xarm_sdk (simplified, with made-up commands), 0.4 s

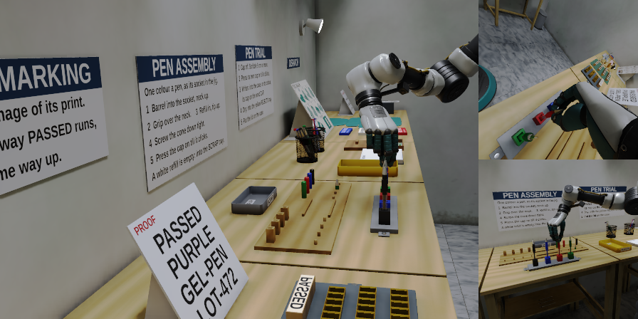R 441 -355 129, -1 -1 -100, 53 85 -1, 1, tips 14 39 124, 24 55 125, 6 53 125, -10 40 62, -21 40 56. Base. Camera 1478 355 394, -62 -76 -20, -77 64 -5
arm.set_servo_cartesian([441.0, -354.6, 128.8, -179.5, -0.2, 148.1])
arm.set_gripper_position(6)
arm.move_thumb(14.5, 38.6, 124.2)
arm.move_index(23.9, 55.4, 125.5)
arm.move_middle(6.2, 53.1, 124.7)
arm.move_ring(-9.7, 40.0, 61.9)
arm.move_little(-20.7, 39.5, 56.0)
base.move(0.0, 0.0, 0.0)

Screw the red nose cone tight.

arm.set_servo_cartesian([440.7, -354.0, 128.8, -180.0, 0.1, 101.8])
arm.set_gripper_position(0)
arm.move_thumb(16.7, 49.4, 120.5)
arm.move_index(22.1, 47.6, 122.7)
arm.move_middle(5.9, 48.0, 122.1)
arm.move_ring(-9.7, 40.0, 58.9)
arm.move_little(-20.8, 39.9, 53.1)
